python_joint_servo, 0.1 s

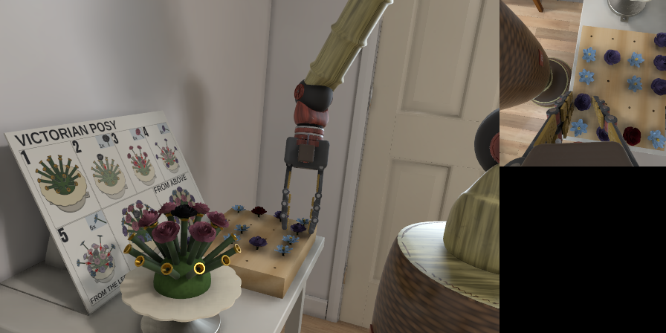R joints 39 -3 42 111 21 42 -144, 349 -172 69, 2 30 -95, 100 -5 0, 42. Torso joints 132. Base. Camera 368 641 390, 11 -96 -25, -99 -14 7
arm.servo_j([0.684, -0.051, 0.735, 1.941, 0.375, 0.733, -2.509])
arm.gripper.move(0.042)
torso.move(0.132)
base.move(0.000, 0.000, 0.000)

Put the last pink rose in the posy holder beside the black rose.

arm.servo_j([0.683, -0.050, 0.736, 1.941, 0.375, 0.733, -2.509])
arm.gripper.move(0.032)
